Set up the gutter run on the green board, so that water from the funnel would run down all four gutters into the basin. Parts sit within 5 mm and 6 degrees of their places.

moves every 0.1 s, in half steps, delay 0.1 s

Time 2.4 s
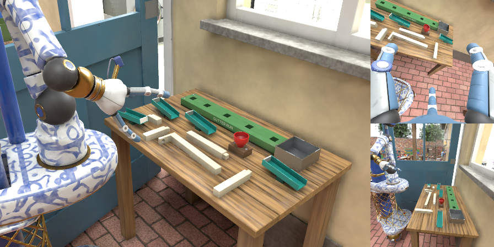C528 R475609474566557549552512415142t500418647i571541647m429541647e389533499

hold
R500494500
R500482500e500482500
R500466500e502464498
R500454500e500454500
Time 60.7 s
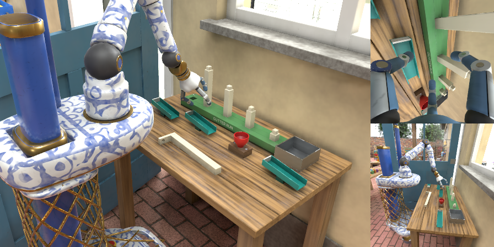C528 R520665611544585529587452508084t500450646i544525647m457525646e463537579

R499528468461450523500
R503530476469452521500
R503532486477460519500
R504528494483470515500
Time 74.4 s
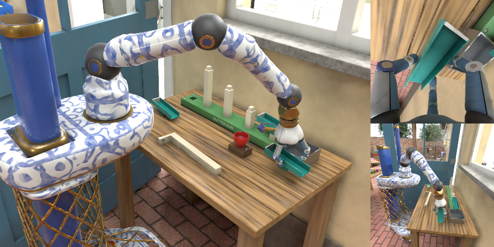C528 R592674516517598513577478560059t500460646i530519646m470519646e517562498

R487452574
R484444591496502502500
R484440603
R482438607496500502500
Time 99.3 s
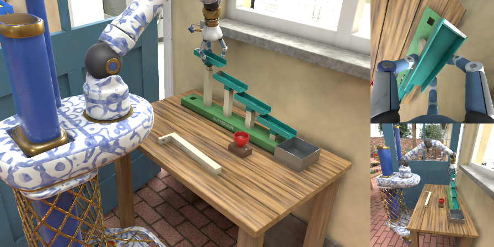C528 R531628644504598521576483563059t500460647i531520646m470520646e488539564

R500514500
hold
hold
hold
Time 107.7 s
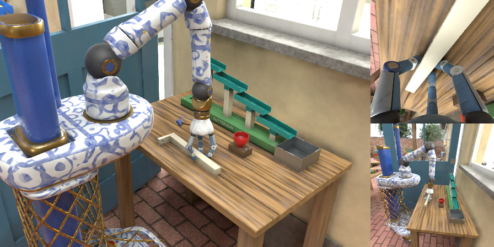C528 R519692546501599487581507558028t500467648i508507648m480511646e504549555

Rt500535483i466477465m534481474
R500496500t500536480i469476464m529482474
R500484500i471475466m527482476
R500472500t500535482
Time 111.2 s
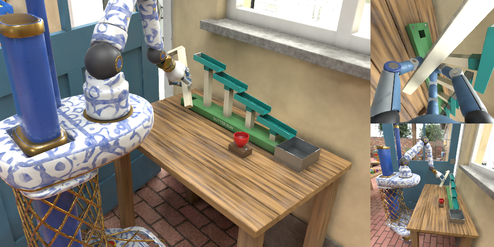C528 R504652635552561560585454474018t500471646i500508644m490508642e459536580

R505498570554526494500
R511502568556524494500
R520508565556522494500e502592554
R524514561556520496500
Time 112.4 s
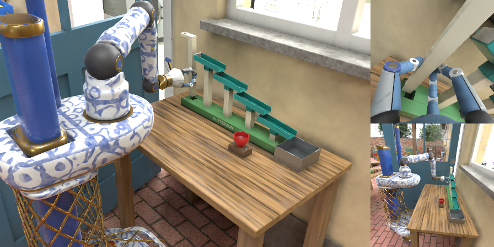C528 R511656661574506567567493426018t500471646i499508644m490508642e462573598

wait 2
R504502490496500502500
R509504482494500504500
R509508482494500504500
R506512488
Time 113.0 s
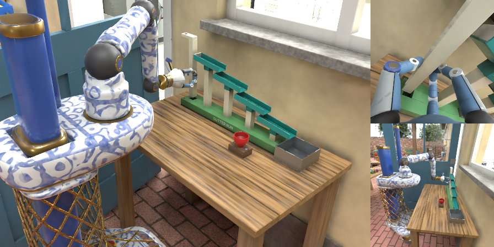C528 R512657659574509567568492427018t500471646i499508644m490508642e463572597

R502516494
R502514498
R500510500
hold
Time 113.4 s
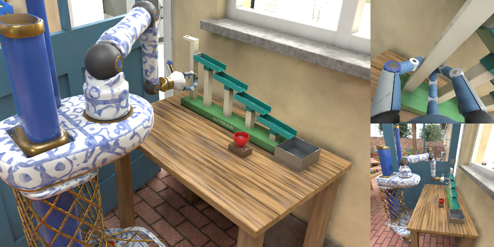C528 R513660658574510567568492427018t500471646i499508644m490508642e464574598

hold
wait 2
R500510498
R500522498
R500530500
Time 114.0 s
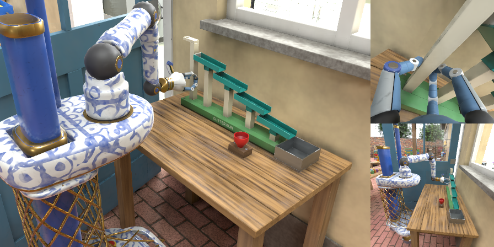C528 R513661658574510567568492427018t500471646i499508644m490508642e464575598

R500526500t500527488i476481476m522486483
R500516498t500509497i491492494m508495496
Rt500499500i501500500m500500501
Rt500499500i501500500m499500500
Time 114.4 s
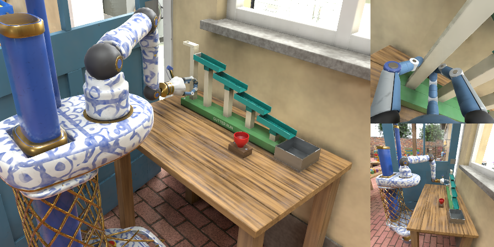C528 R513666658574510567567492427019t500470646i500509645m489509642e464580598

Rt500499500i501500499m499501500
Rt500499499i501500499m498501499
Rt500495500i507502500m494503501
Rt500488500i521508501m486507503
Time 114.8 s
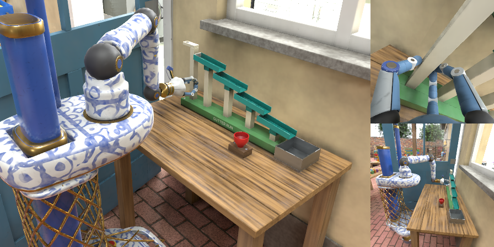C528 R513666658574510567567492427025t500466646i503511645m486510643e464580598

Rt500488500i528509501m484507503
Rt500494500i523507501m487506502
Rt500501500m492503501
Rt500504501m496502501
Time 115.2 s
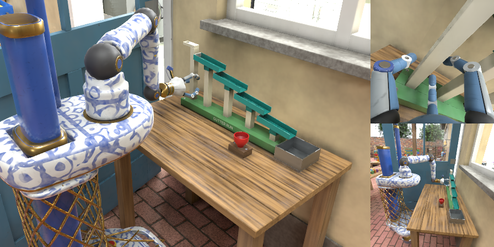C528 R513666658574510567567492427059t500457646i530519646m470517646e464580598

Rt500504501i502500501
Rt500504500
Rt500504499
Rt500502500m499500500
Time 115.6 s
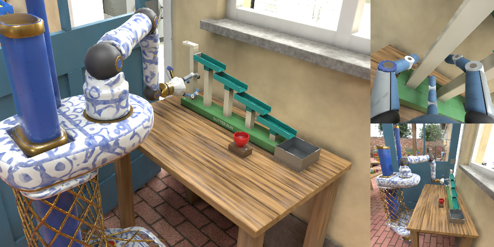C528 R513666658574510567567492427058t500462647i532519647m469518647e464580598

Rt500501500
hold
hold
hold
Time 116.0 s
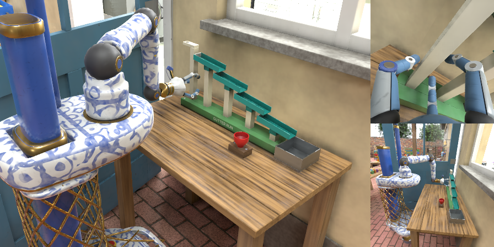C528 R513666658574510567567492427058t500463647i532519647m468518647e464580598

R487498485
R471498469
R456496452
R444496442e474488505
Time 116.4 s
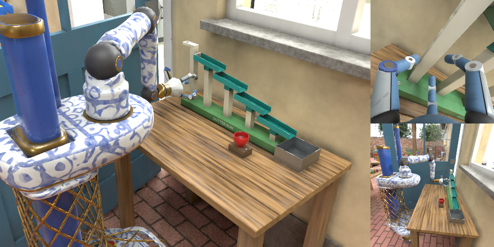C528 R508666652574510567568492427058t500463647i532519647m468518647e463579599

R436496436500502500500e468492507
R437496434
R442496440
R452498448
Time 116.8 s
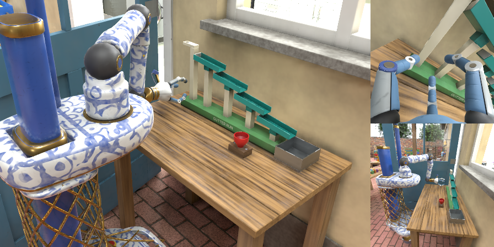C528 R495665639574510567567492426058t500463647i532519647m468518647e457577600

R471500469
hold
hold
hold
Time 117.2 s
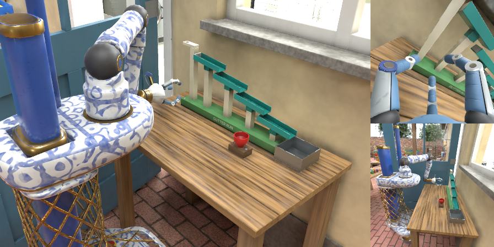C528 R491665635574510566567492426058t500463647i532519647m468518647e456578600

hold
B503498500
B511493500
B521485499
R504500500 B529479499
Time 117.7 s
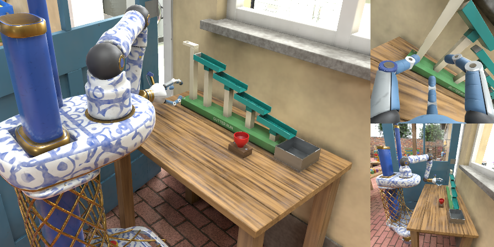C528 R496665635574510566567492426058t500463647i532519647m468518647e461578601

B533477499
B531479499
B524484499
B512491499
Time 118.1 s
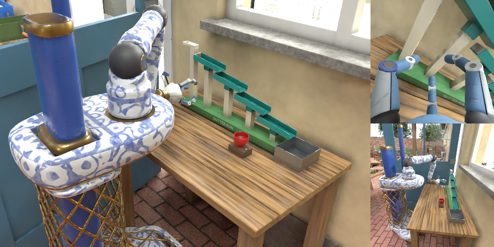C528 R512665637575510566567492426058t500463647i532519647m468518647e476578602

hold
hold
hold
hold
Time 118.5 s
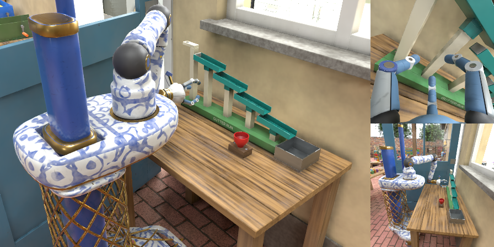C528 R513665636575510566567492426058t500463647i532519647m468518647e477578602

hold
hold
R496480504486498493500t500501500i498499500m501500500
R492458510470494489500t500505499i494496498m506497499
R484438511453486482500t500502500i499499500m501500500
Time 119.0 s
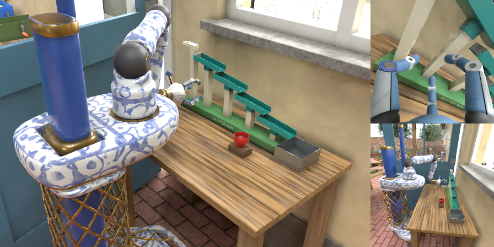C528 R512663637574512566567485427057t500463647i531518647m468518647e475571601

R478430509443480478500
R476426507437472476500
R476430505435468475500t500499500
R478434503437464474500
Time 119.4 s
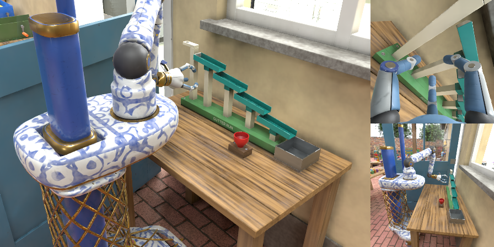C528 R508649639566529569572449453054t500465647i530517647m469518646e469546591

R480438503439460474500
R486440505439456474500
R488444506441454472500
R492446506445450472500
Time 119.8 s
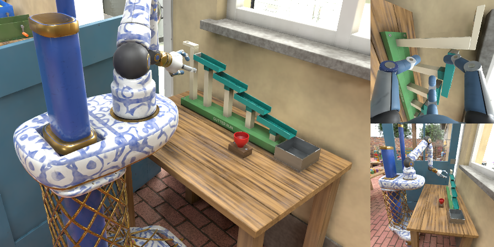C528 R504636641553548570565424503055t500464646i530517647m469518646e466526573

R494450508447446472500
R500452510449444472500
R502454512451442470500
R506456512455440470500
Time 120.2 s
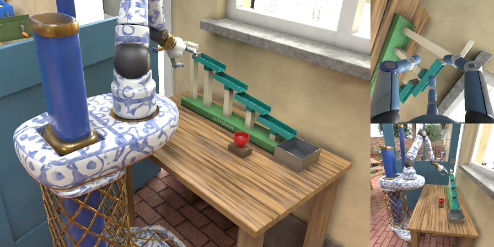C528 R502626642539564566537423552055t500464646i530517647m469518646e464516558

R508458512457438470500
R512462512457436470500
R511464514459434470500
R513466517461434472500
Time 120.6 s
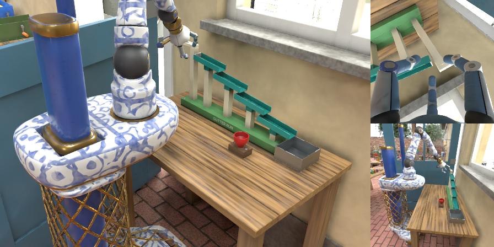C528 R503619645527575560497438578055t500464646i530517647m469518646e465514554

R513468519463432473500
R513472519465430475500
R513474521467430475500
R513476523469428475500
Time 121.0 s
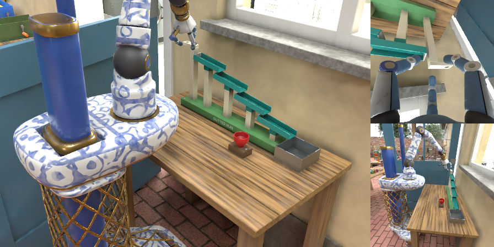C528 R506612648515587547442469575055t500464646i530517647m469518646e474515554

R511480522469428477500
R509484524469426479500
R509488524471426481500
R507492526471424483500
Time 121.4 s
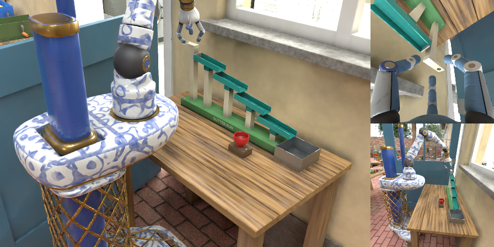C528 R508608653509594533408496538055t500464646i530517647m469518646e481520560

R505494528471424485500
R505500530472424489500
R503506530472424491500
R501510528474424495500
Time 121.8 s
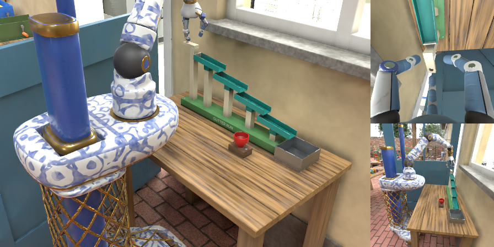C528 R509608658505598517402508484055t500464646i530517647m469518646e487529572

R499514526476428499500
R499518520480442503500
R500518512486458505500
R500510506494478504500
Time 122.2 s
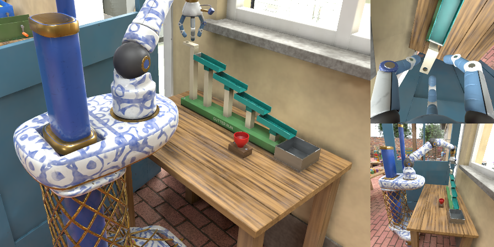C528 R509611662500600502420502440055t500464646i530517647m469518646e491542582

hold
R500500500
R500500500500500500500
hold
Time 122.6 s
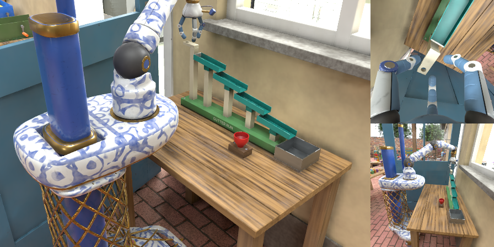C528 R509612663499600501424500435055t500464646i530517647m469518646e491543583

hold
hold
R498514498
R496526496502502500500
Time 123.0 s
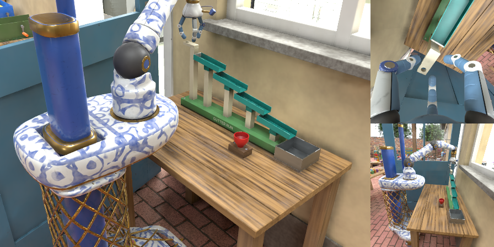C528 R509613663499600500424500435055t500464646i530517647m469518646e491543583

R496534496e494494498
R498532498
R500530500
R502526500
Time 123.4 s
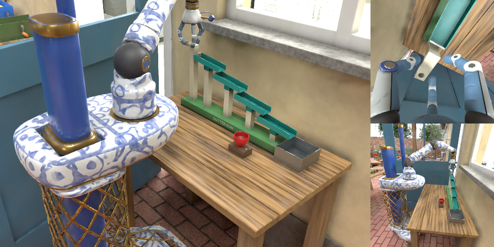C528 R508620662499600501423500436055t500464646i530517647m469518646e491543583

R502514500
hold
R500500500
Rt500505500i495497500m504497500
hold
